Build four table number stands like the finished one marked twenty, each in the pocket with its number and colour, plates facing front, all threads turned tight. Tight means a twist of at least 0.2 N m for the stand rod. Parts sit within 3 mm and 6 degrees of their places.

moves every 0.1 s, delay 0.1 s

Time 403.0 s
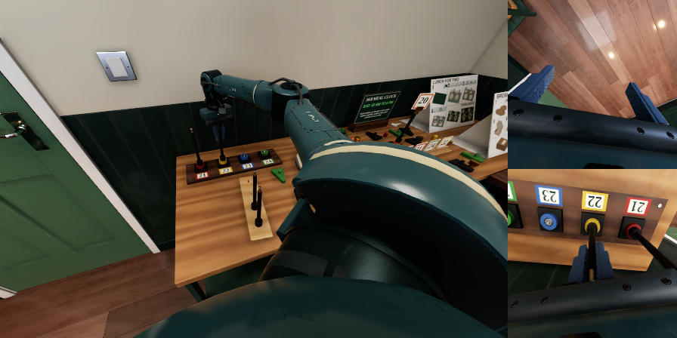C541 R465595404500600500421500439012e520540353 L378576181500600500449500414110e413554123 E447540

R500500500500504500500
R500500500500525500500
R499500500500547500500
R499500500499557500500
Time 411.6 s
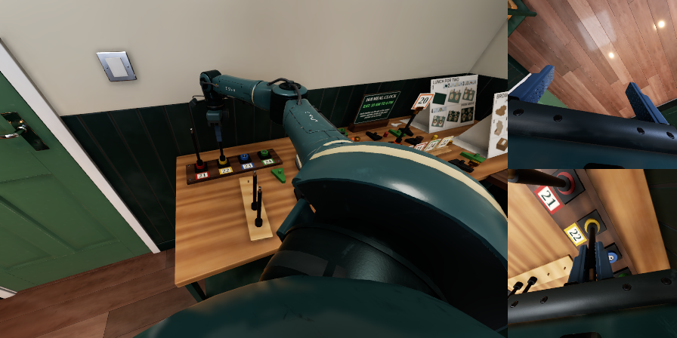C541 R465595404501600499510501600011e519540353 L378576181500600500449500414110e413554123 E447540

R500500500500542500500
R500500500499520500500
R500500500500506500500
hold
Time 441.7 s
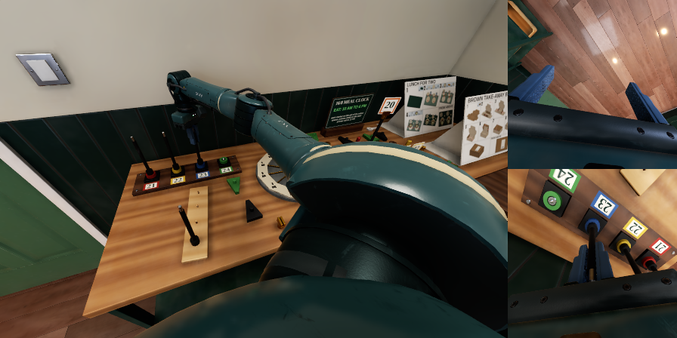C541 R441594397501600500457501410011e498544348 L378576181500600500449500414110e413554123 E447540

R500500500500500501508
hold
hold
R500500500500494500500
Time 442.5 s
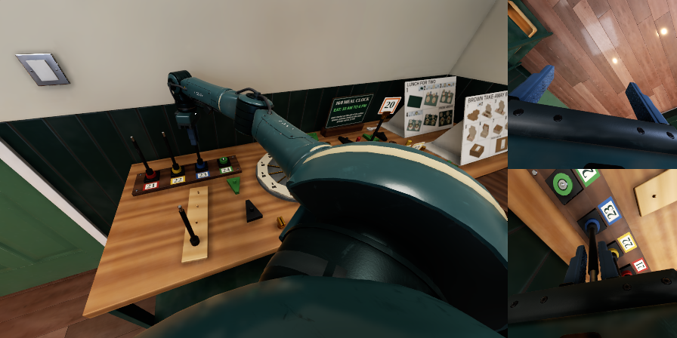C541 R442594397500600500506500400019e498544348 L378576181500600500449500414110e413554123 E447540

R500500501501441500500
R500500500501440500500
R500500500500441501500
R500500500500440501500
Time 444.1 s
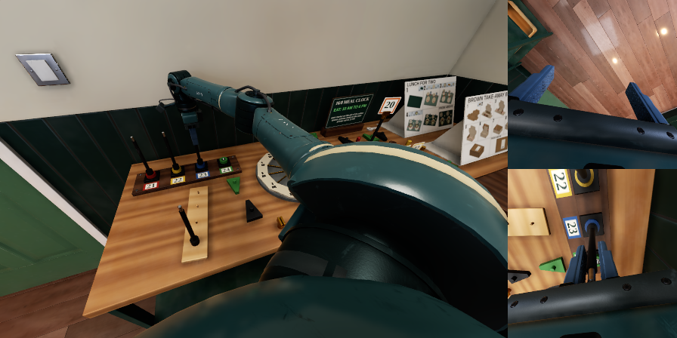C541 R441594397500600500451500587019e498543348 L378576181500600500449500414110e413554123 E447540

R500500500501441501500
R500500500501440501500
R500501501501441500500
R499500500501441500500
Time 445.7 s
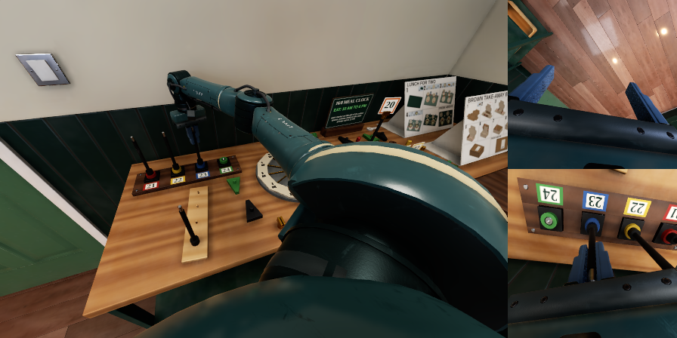C541 R441594397500600500422500438011e498543348 L378576181500600500449500414110e413554123 E447540

R500500500499549500500
R500500500499557500500
R500500500499559500500
R500500499499559500500
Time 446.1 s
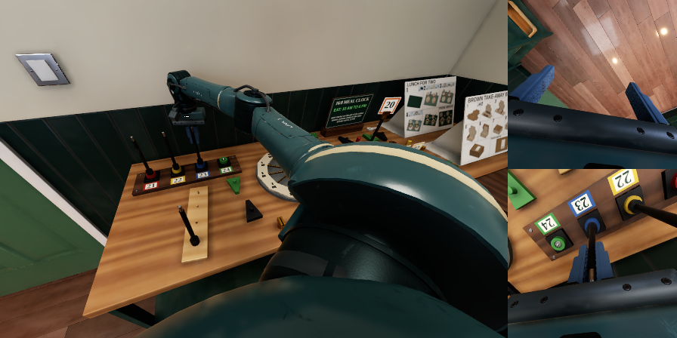C541 R442594397501600500400501504011e498543348 L378576181500600500449500414110e413554123 E447540

R500500499499559500500
R500500500499560501500
R500500500499560501500
R499500500499559500500
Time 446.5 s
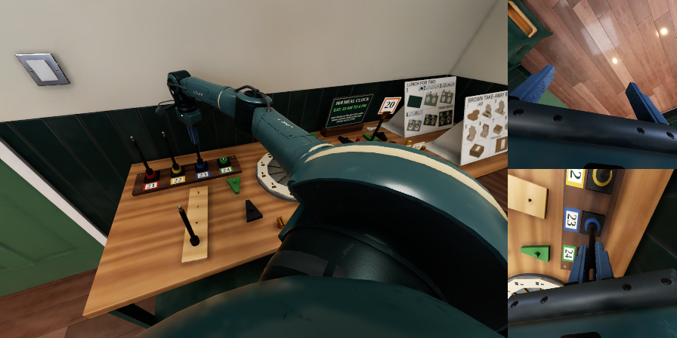C541 R442594397501600500441500581011e498543348 L378576181500600500449500414110e413554123 E447540

R499501500499559500500
R499501500499560501500
R499500500500560501500
R499501500500559501500
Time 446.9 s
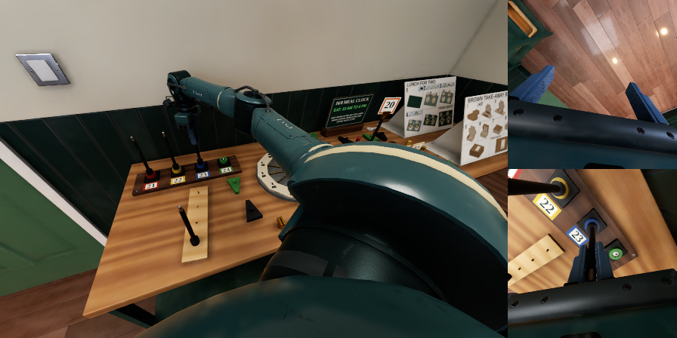C541 R442594397501600500526500596011e497543348 L378576181500600500449500414110e413554123 E447540

R499500500500559501500
R499500501499559501500
R499500501499560501500
R499501501500559500500
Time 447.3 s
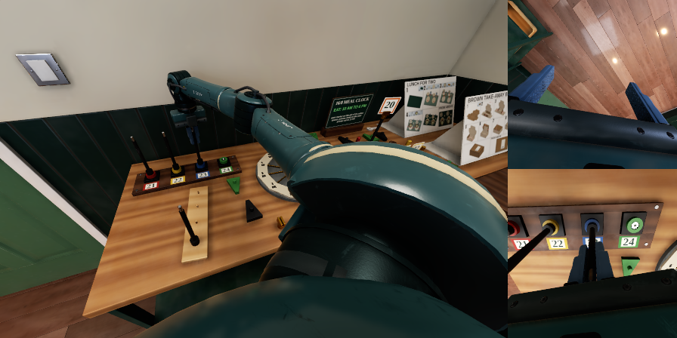C541 R442594397501600500592500540011e498543348 L378576181500600500449500414110e413554123 E447540

R500501500500560500500
R500501501500560500500
R500500501500559500500
R500501501500560500500
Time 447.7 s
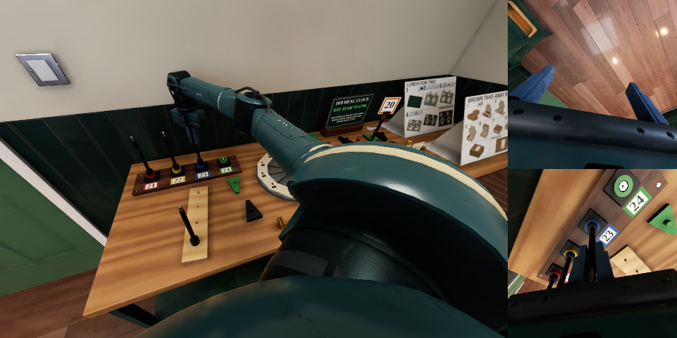C541 R441594397501600500589499454011e498544348 L378576181500600500449500414110e413554123 E447540

R500501501500560500500
R500501501499560500500
R500501501499560500500
R500501500500559500500
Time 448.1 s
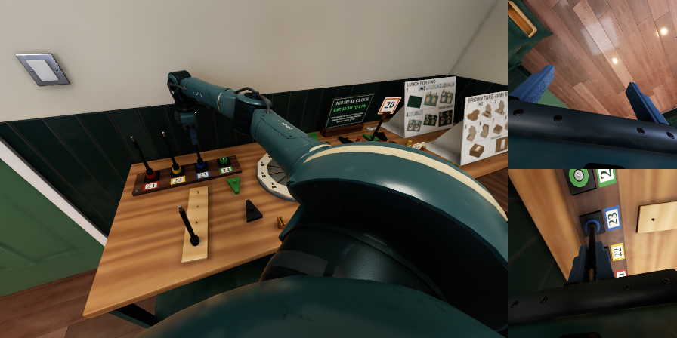C541 R441594397500600500518500402011e497544348 L378576181500600500449500414110e413554123 E447540

R500501500500554500500
R500500500499533500500
hold
hold
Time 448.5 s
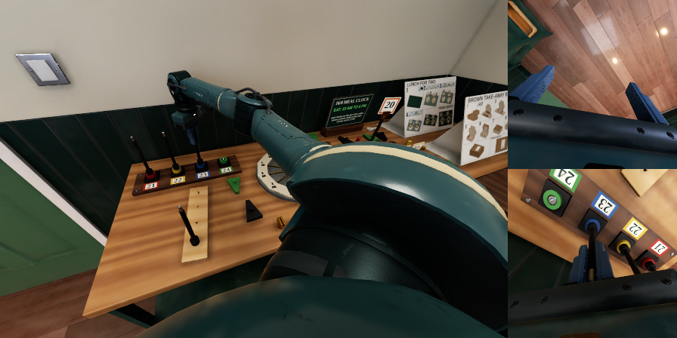C541 R441594397500600500458500409011e498544348 L378576181500600500449500414110e413554123 E447540

R500501500500500500510
R500501500500500500508
hold
hold
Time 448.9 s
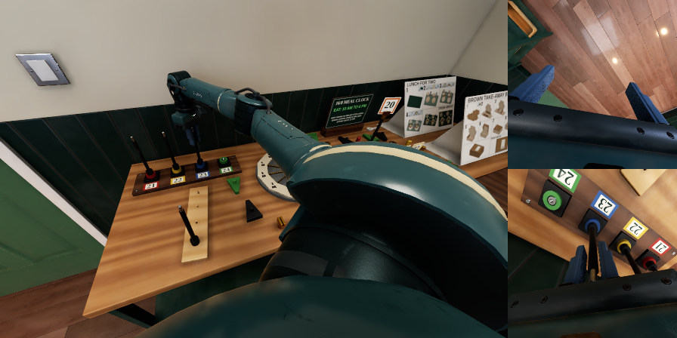C541 R441594397501600500458501409019e498544348 L378576181500600500449500414110e413554123 E447540

hold
R500499500500484501500
R500499500500460501500
R500500500501445500500
R500500500501442500500
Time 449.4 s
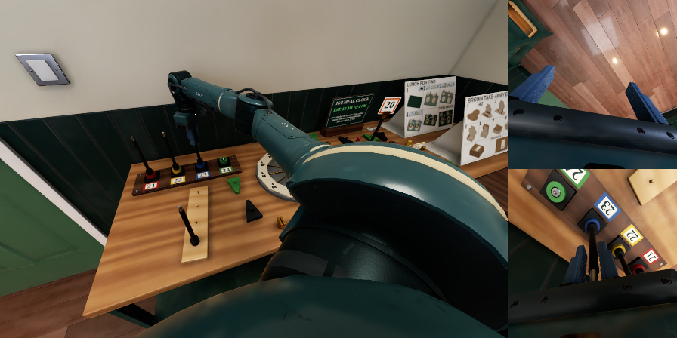C541 R441594397500600500485500401019e498544348 L378576181500600500449500414110e413554123 E447540

R500500500501440500500
R500500500500441500500
R500500500500441500500
R500500500501440501500
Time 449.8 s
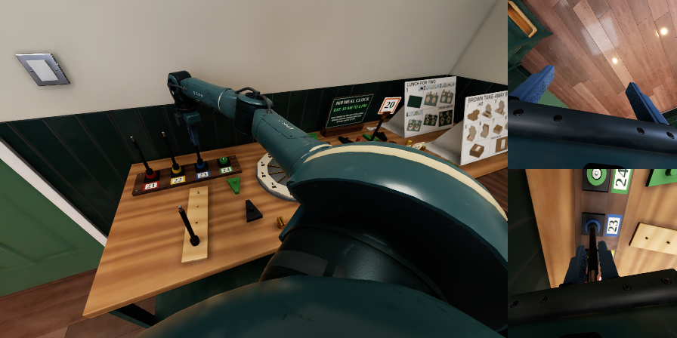C541 R442594397500600500567500425019e498544348 L378576181500600500449500414110e413554123 E447540

R500500500501440501500
R500500500501440500500
R499500500501440500500
R500500500500441500500
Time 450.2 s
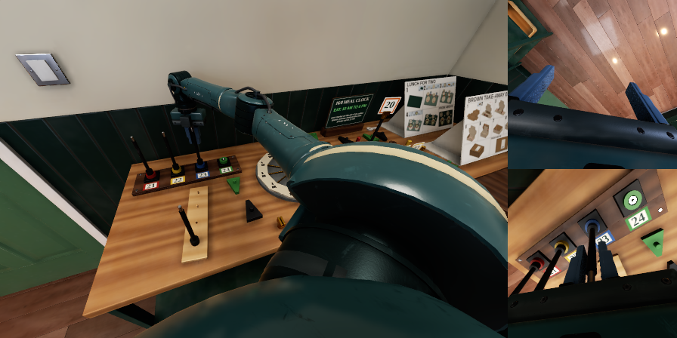C541 R441594397500600500600500507019e498544348 L378576181500600500449500414110e413554123 E447540

R500500500500440501500
R500499500501440501500
R500500500501441501500
R500500500501441500500
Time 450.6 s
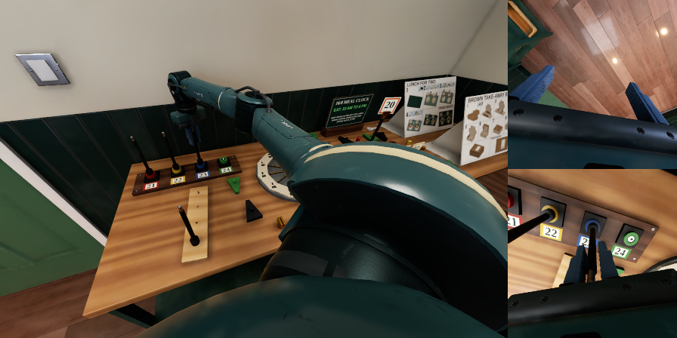C541 R442594397500600500557500582019e498543348 L378576181500600500449500414110e413554123 E447540

R500500500501441500500
R500500500500440500500
R500500500500440500500
R500500500501441501500
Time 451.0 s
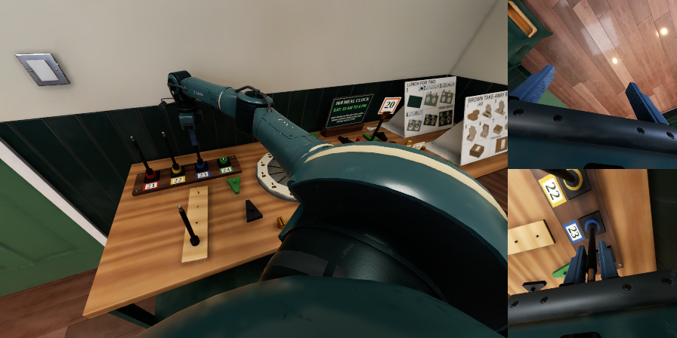C541 R442594397500600500472500596019e498543348 L378576181500600500449500414110e413554123 E447540

R500500500501441501500
R501500500501440500500
R499500500500440500500
R500500500500440500500
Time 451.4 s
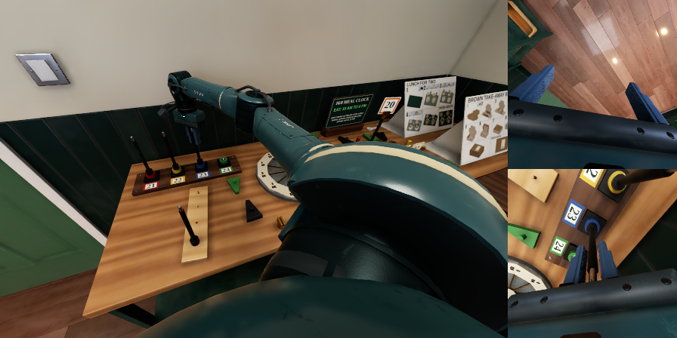C541 R442594397500600500407500538019e499543348 L378576181500600500449500414110e413554123 E447540

R500500500501441500500
R500500500501441500500
R500500500500456500500
R500500500500481500500
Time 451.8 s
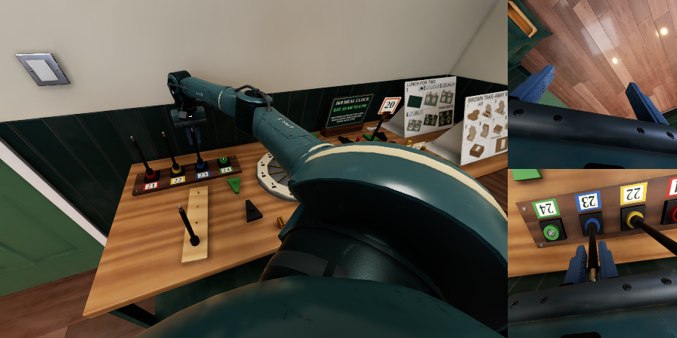C541 R441594397500600500413500451019e498543348 L378576181500600500449500414110e413554123 E447540

R500500500500496500500
hold
R500500500500500500481
hold
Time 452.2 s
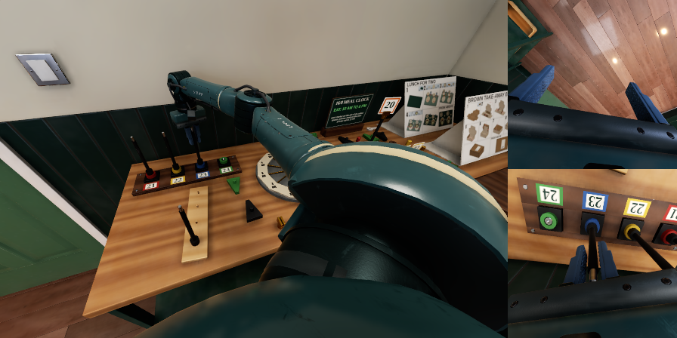C541 R441594397500600500423500437019e498543348 L378576181500600500449500414110e413554123 E447540

hold
hold
hold
R500500500500516500500
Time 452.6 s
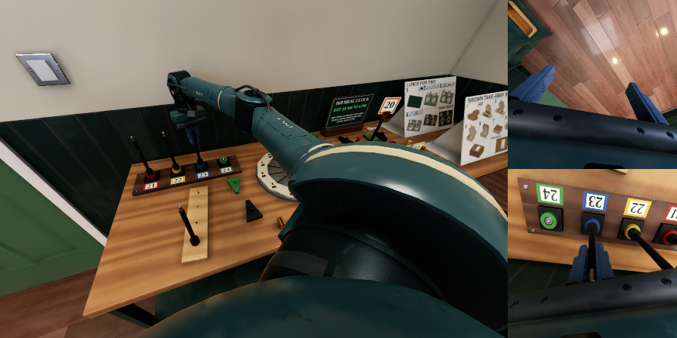C541 R441594397500600500423500436011e498543348 L378576181500600500449500414110e413554123 E447540

R500500500499540500500
R500500500499555500500
R500500500499559500500
R500500500499560500500
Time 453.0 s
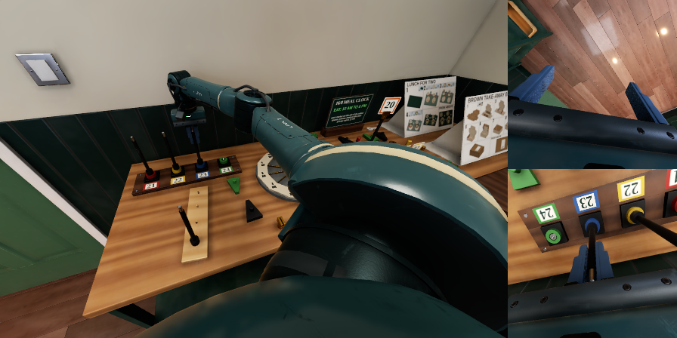C541 R442594397501600500402501481011e498543348 L378576181500600500449500414110e413554123 E447540

R500501500499560500500
R500501499499560500500
R500501499499560500500
R500501500499560500500
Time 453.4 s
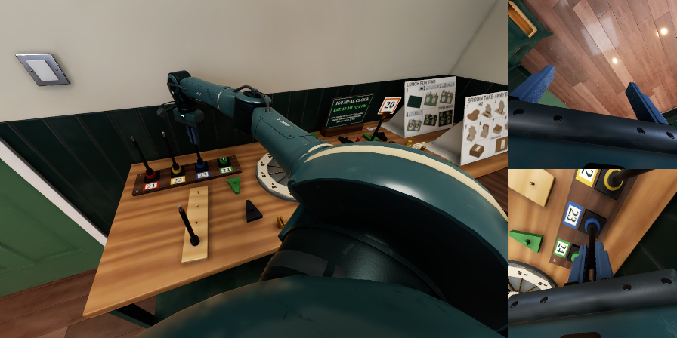C541 R442594397501600500424500565011e498543348 L378576181500600500449500414110e413554123 E447540

R500500500499559501500
R499500500499559501500
R499501500499559500500
R499501500499560500500
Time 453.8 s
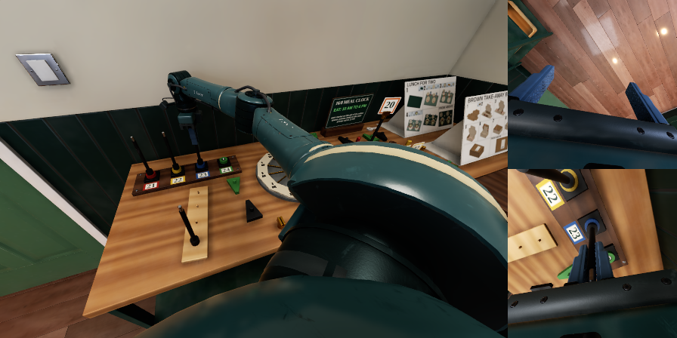C541 R442594397500600500503500600011e498543348 L378576181500600500449500414110e413554123 E447540

R500501500500560501500
R500501500500560501500
R499501501499560501500
R499501501499560500500
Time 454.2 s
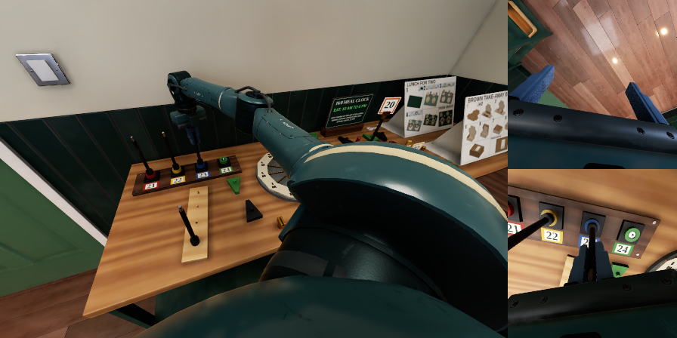C541 R442594397500600500580500560011e498543348 L378576181500600500449500414110e413554123 E447540

R499501501499559500500
R500501501499559500500
R500501500500559500500
R500501500500560500500
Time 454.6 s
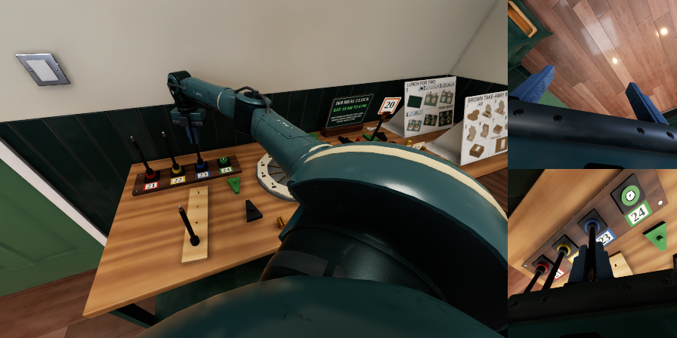C541 R442594397500600500597499475011e497544348 L378576181500600500449500414110e413554123 E447540

R500501501499560500500
R500501501499560500500
R500501500500560500500
R500501500500559500500
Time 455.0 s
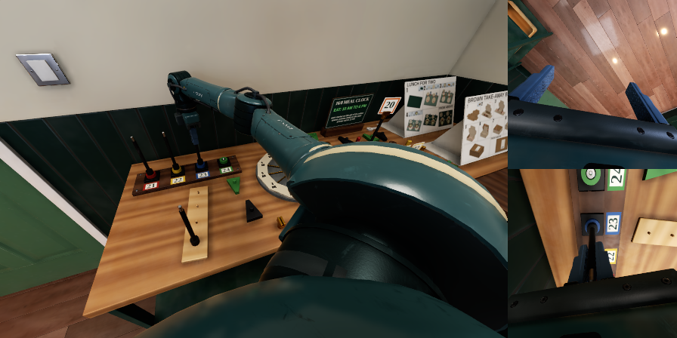C541 R442594397500600500540500408011e498544348 L378576181500600500449500414110e413554123 E447540

R500501501499559500500
R500501500499544500500
R500501500500520500500
hold
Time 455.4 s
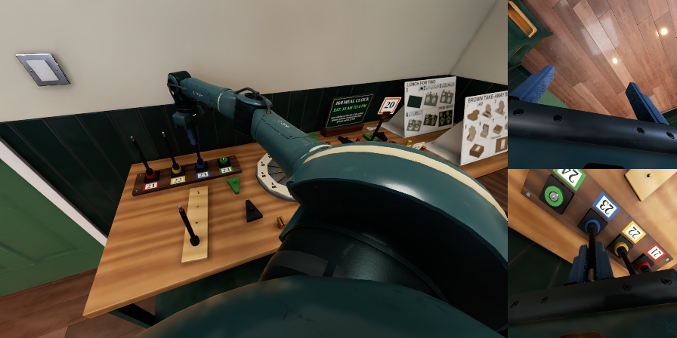C541 R442594397500600500461500408011e498544348 L378576181500600500449500414110e413554123 E447540

hold
R500500500500500501510
R500500500500500501508
hold
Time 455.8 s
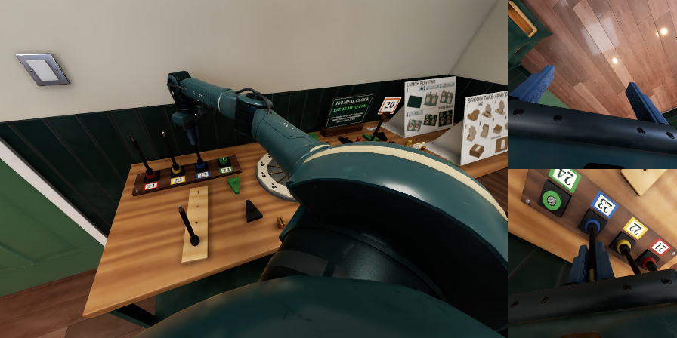C541 R442594397500600500458500409016e498544348 L378576181500600500449500414110e413554123 E447540

R500500500
R500500500500494500500
R500500500500473500500
R500500500500451500500
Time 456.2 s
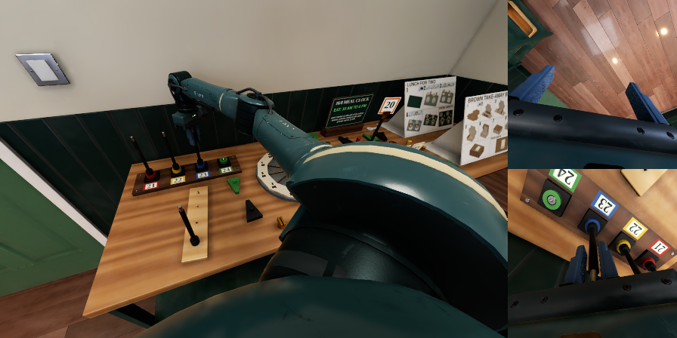C541 R442594397500600500461500408019e499544348 L378576181500600500449500414110e413554123 E447540

R500500500500442500500
R499500500501441500500
R499500500501440501500
R500500500501441501500
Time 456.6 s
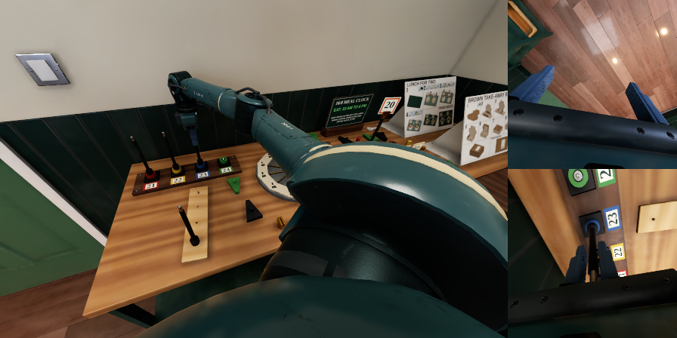C541 R442594397500600500539500408019e498544348 L378576181500600500449500414110e413554123 E447540

R501500500501441500500
R500500500501441500500
R499500500500440500500
R500500500500441500500
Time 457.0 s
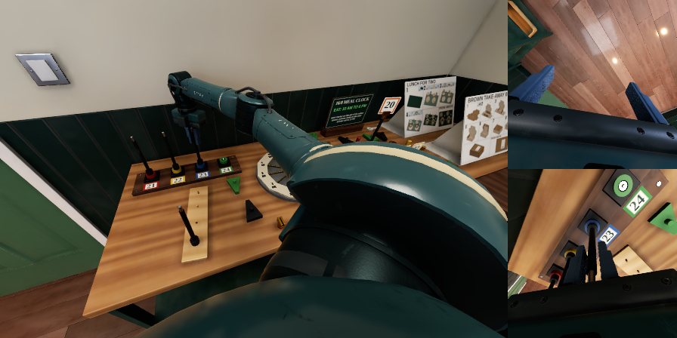C541 R442594397500600500596500473019e498544348 L378576181500600500449500414110e413554123 E447540

R500499500501441501500
R500499500501440501500
R500500501501440501500
R500500500500441500500
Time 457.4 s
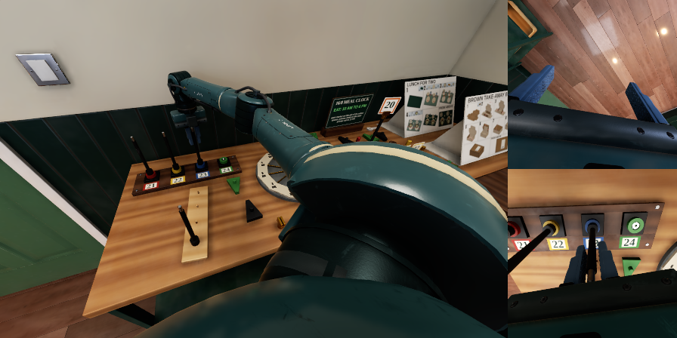C541 R442594397500600500581500559019e498543348 L378576181500600500449500414110e413554123 E447540

R500500500501441500500
R500500500501441501500
R500500500500440500500
R500500500500440500500
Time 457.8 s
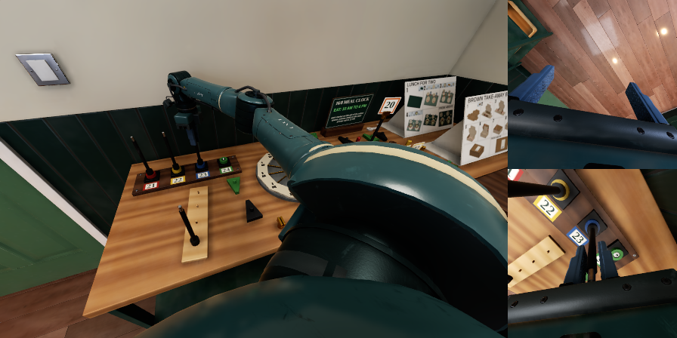C541 R442594397500600500505500600019e499543348 L378576181500600500449500414110e413554123 E447540

R500500500501441501500
R500500500501441501500
R500501500501441500500
R499500500501440500500
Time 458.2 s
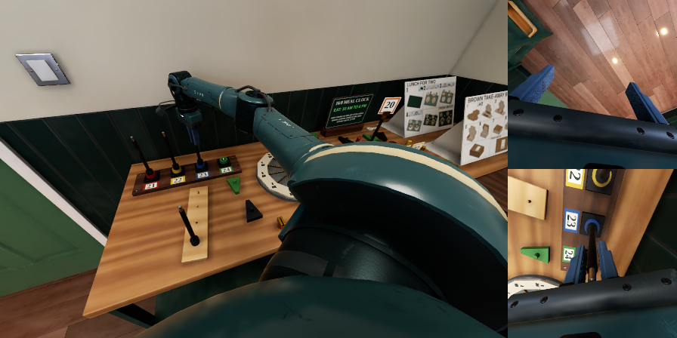C541 R442594397500600500425500566019e499543348 L378576181500600500449500414110e413554123 E447540

R500500500500441500500
R501500500500441500500
R500500500501440500500
R500500500501445500500
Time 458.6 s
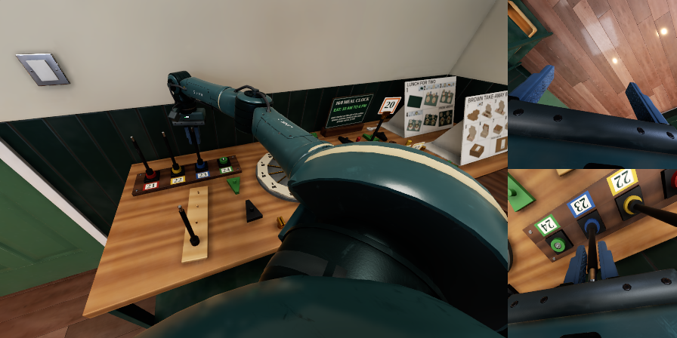C541 R441594397500600500401500483019e498543348 L378576181500600500449500414110e413554123 E447540

R500500500500467500500
hold
hold
R500500500500500500481
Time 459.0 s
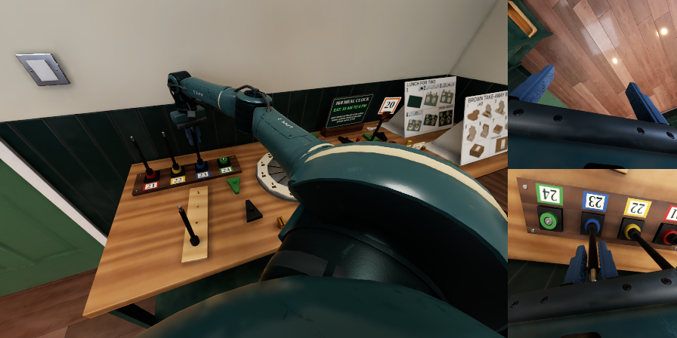C541 R441594397500600500423500436019e498543348 L378576181500600500449500414110e413554123 E447540

hold
hold
hold
hold
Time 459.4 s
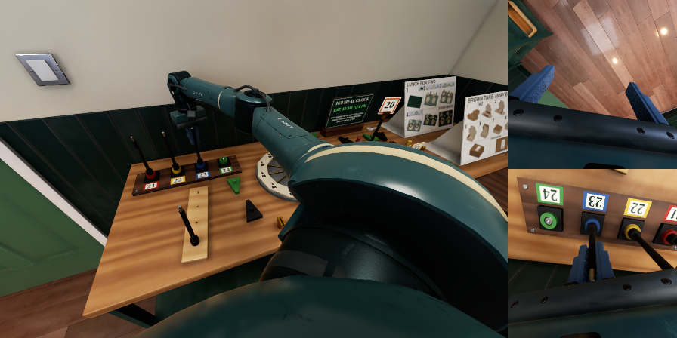C541 R441594397500600500423500436011e498543348 L378576181500600500449500414110e413554123 E447540

R500500500500516500500
R500500500499540500500
R500500500499555500500
R500500500499559500500
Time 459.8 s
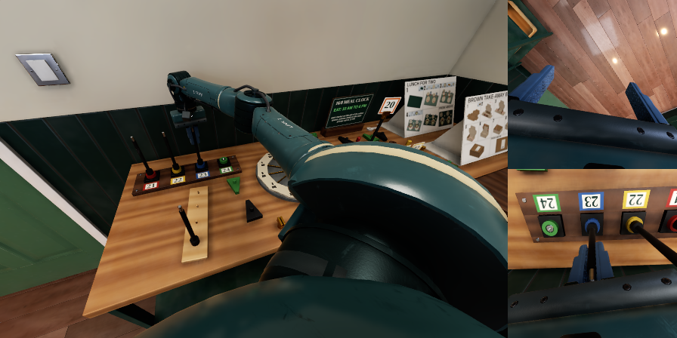C541 R442594397501600500408501460011e498543348 L378576181500600500449500414110e413554123 E447540

R500500500499559500500
R500500499499559500500
R500500499500560500500
R500500500499559500500
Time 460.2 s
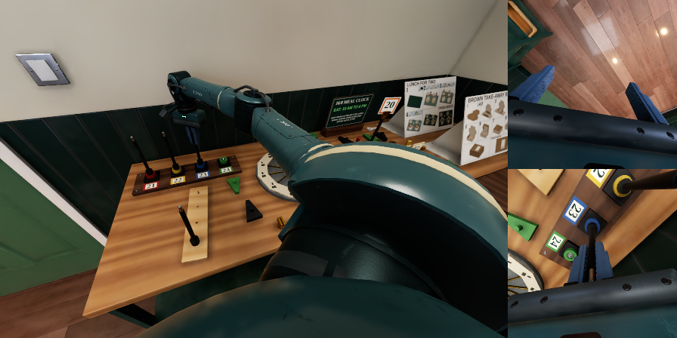C541 R442594397501600500412501547011e498543348 L378576181500600500449500414110e413554123 E447540

R500500500499560501500
R499500500499560500500
R499500500499560500500
R499500500499559500500
